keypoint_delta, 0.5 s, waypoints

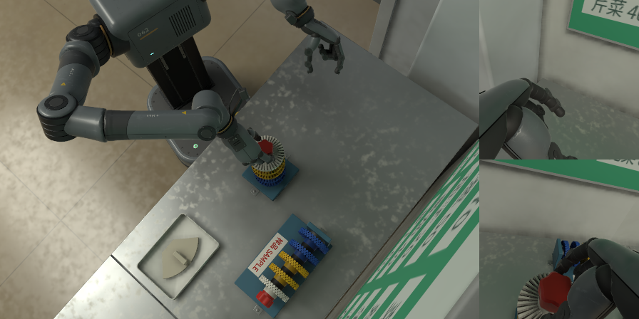R -93 1283 421, 32 93 20, 42 5 -91, 33, tips 17 13 124, 27 79 125, 6 44 75, -13 40 66. L 79 1261 642, -6 72 -70, -100 -9 -1, 37, tips 17 -10 123, 27 -83 125, 6 -44 75, -13 -40 67. Base. Camera 1534, -12 95 29, 99 12 0

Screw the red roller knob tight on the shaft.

R510500485470500513497500531t500500500i500500500m500501502r500500500 L501500500504501500495500500t500500500i500500500m500500500r500499499 B500500500
